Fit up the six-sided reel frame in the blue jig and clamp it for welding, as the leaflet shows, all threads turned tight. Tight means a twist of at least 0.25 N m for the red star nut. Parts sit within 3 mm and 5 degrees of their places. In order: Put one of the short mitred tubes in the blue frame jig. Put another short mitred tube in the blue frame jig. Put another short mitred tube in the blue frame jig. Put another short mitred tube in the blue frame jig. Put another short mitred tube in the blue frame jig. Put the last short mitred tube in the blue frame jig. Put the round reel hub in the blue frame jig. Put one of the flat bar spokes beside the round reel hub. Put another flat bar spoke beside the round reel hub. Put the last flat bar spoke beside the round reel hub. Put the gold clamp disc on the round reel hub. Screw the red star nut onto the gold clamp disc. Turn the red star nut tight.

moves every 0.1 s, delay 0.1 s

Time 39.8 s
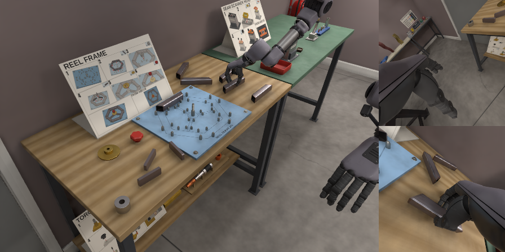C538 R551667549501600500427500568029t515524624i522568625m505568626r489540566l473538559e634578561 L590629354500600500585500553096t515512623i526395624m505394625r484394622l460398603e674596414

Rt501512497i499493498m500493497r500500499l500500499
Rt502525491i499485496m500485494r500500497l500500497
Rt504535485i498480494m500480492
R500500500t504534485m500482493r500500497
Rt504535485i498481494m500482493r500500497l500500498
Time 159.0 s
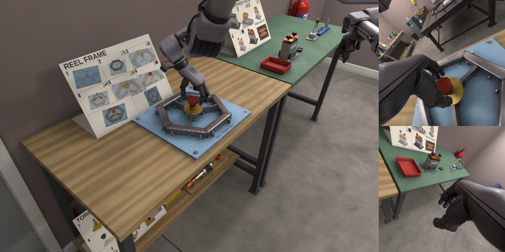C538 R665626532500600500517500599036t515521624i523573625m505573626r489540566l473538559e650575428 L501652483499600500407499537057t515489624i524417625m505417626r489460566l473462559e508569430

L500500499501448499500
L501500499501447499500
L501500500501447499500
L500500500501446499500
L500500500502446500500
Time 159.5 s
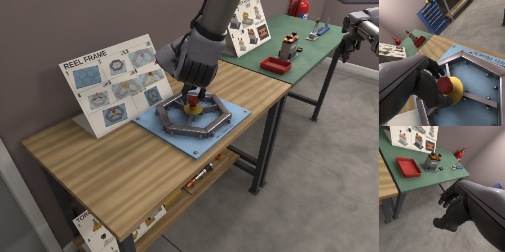C538 R665626532500600500517500599036t515521624i523573625m505573626r489540566l473538559e650575428 L501652483499600498425498434057t515489624i524417625m505417626r489460566l473462559e501575401

L501501499502447500500
L501500500501448500500
L500499500501452501500
L501499501501452502500
L502501500500453502500
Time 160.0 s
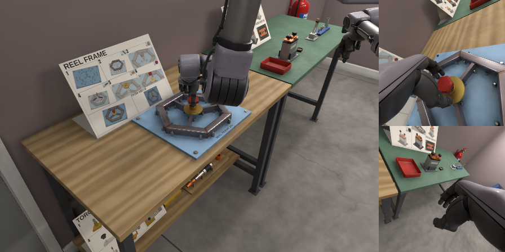C538 R665626532500600500517500599036t515521624i523573625m505573626r489540566l473538559e650575428 L501652483501600499512499401057t515489624i524417625m505417626r489460566l473462559e518578385

L501500501500454501500
L500500501501450501500
L500500500500448502500
L501500501500447502500
L500499502500447502500
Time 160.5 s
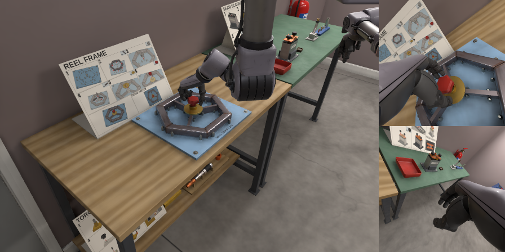C538 R665626532501600500517500599036t515521624i523573625m505573626r489540566l473538559e649575428 L501652483502600500587499450057t515489624i524417625m505417626r489460566l473462559e535580392

L500499501499446501500
L501499500499447500500
L501499500499448501500
L500499500499446501500t500498500i500502500m500502500
L499499501499447500500t500495500m500502499
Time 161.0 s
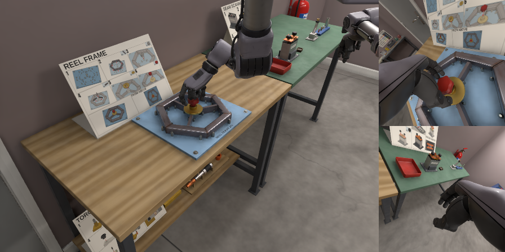C538 R665626532501600500517500599036t515521624i523573625m505573626r489540566l473538559e649575428 L501652483501600501588499547057t515489624i524417625m505417626r489460566l473462559e538576417

L499499500498450500500t501488499i500505500m500505499r500500498l500500498
L500498500498460500500t500497500i500502500m500503500r500500501l500500501
L500498500499472499500t500501500i500505500m500504500r500500501l500500501
L499499499499485499500i500505500m500504501
L499500500499495500500m500505500
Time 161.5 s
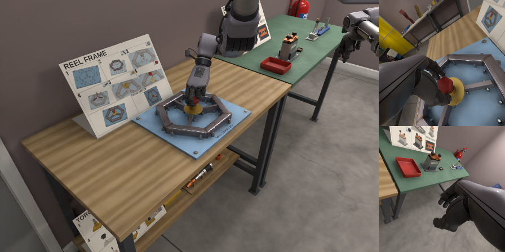C538 R665626532501600500517500599036t515521624i523573625m505573626r489540566l473538559e649575428 L501652483500600501534499594048t515485624i523422626m505422625r489460566l473462560e531568437

Li499505500m500505500
L501500500i499506500m500505500
Lm500505500
L500500501500505499500t500490499i500504499m500504499r500500499l500500499
L501500501500515499500t502475495i499510497m500509496r500500497l500500497
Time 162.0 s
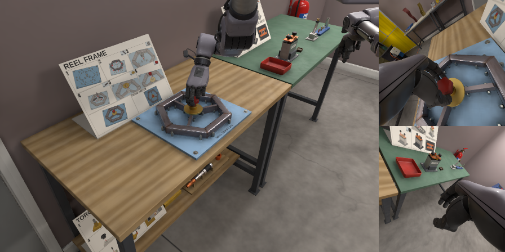C538 R665626532501600500517500599036t515521624i523573625m505573626r489540566l473538559e649575428 L501652483500600500533500594043t515486624i523428626m505428626r489460566l473462560e530567439

L501500501501528500500t503463489i499517494m500516493
L500500500501541500500t503463489i498520494m500518493r500500497
L500500500500549500500t503463488i498522494m500520493r500500497l500500498
L501500500500552501500i498521494l500500498
L501500499501552501500m500519493r500500497l500500498
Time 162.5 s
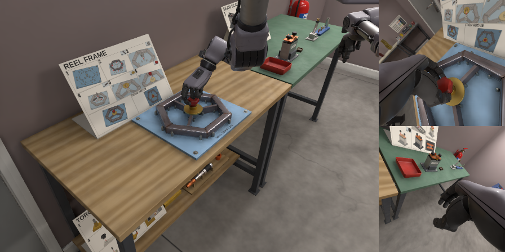C538 R665626532501600500517500599036t515521624i523573625m505573626r489540566l473538559e649575428 L501652484501600500586499551038t516482624i523428625m505429625r489460562l473462556e536574425

L501500499501552500500r500500497l500500498
L501500499500553500500
L501500499500553501500t502463488r500499497l500499498
L501500498501552500500
L500500498501552499500
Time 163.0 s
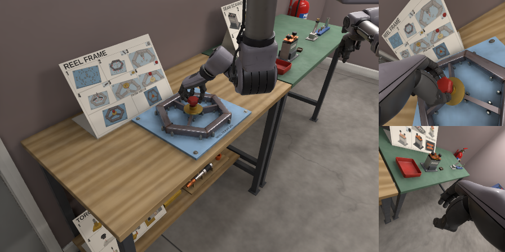C538 R665626532500600500517500599036t515521624i523573625m505573626r489540566l473538559e650575428 L501652484500600499590499456038t515481624i523428625m505428625r488459557l473462553e537579399

L500500498501551500500r500499499l500499498
L500500497501550500500
L500500497500547500500
L499500498500547500500
L499500498500547499500
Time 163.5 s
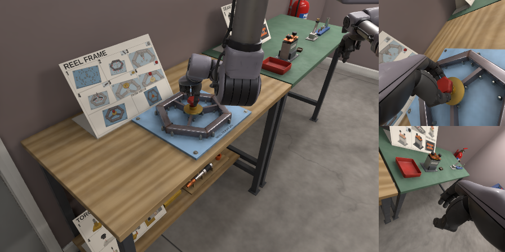C538 R665626532500600500517500599036t515521624i523573625m505573626r489540566l473538559e650575428 L501652484499600499519499402038t515481624i523428625m505428625r488458556l472461551e525579385

L499500498500549499500
L499500498500552499500
L499500498500554499500
L499500498500554499500
L498500499499553499500
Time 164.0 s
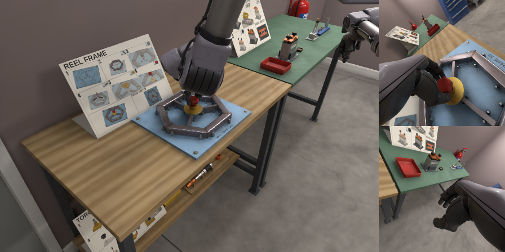C538 R665626532501600500517500599036t515521624i523573625m505573626r489540566l473538559e649575428 L501652484499600500431499428038t514481624i523428625m505428625r488458556l472461551e505576393

L498500499499552499500
L498500499499552500500
L498500500499553500500
L498500500499553500500
L499500500499553500500
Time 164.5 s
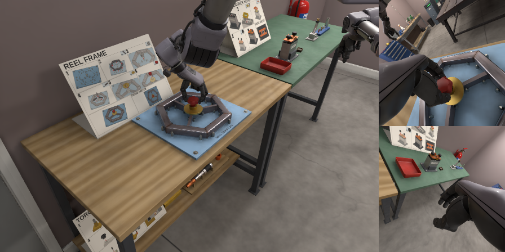C538 R665626532501600500517500599036t515521624i523573625m505573626r489540566l473538559e649575428 L501652483500600501402499518038t514481624i523428625m505428625r488458556l472461551e504571421

L499500500499553500500t505463488m500520492r500499500l500499500
L499500500499550501500
L500499500499541501500
L500499500499530501500
L500499500499517500500
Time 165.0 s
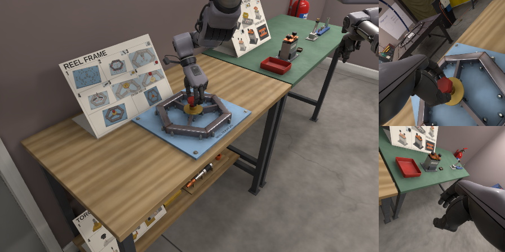C538 R665626532501600500517500599036t515521624i523573625m505573626r489540566l473538559e649575428 L501652483500600501451499587038t515482624i523428625m505428625r488457556l472460551e517563443

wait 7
Lt502480496i499511498m500510497
Lt500499500i500501500m500501500
Lt500501500i500499500m500499500
hold
Lt500500499i500499500m500499500
